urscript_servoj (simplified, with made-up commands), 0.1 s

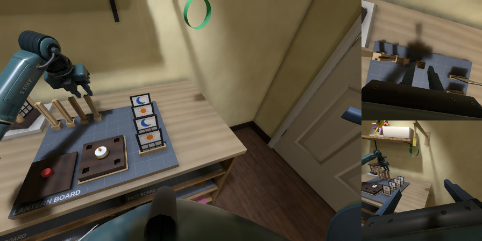R joints -25 36 83 144 -64 69 -34, 278 -347 346, 87 49 -7, 48 -81 33, 110. L joints 64 37 -37 80 -133 100 34, 615 325 170, 39 7 -92, 22 -97 2, 31. Torso joints 324. Base. Camera 111 -8 475, 72 -7 -69, -10 -100 0
right: servoj([-0.4434, 0.6203, 1.4556, 2.5090, -1.1132, 1.2011, -0.5994])
right: rq_move(0)
left: servoj([1.1234, 0.6507, -0.6486, 1.3914, -2.3249, 1.7410, 0.5859])
left: rq_move(182)
set_torso([0.324])
set_base([0.000, 0.000, 0.0000])

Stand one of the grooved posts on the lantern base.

left: servoj([1.0965, 0.6396, -0.6768, 1.3542, -2.3655, 1.6722, 0.5816])
left: rq_move(194)
set_base([0.000, 0.000, 0.0002])
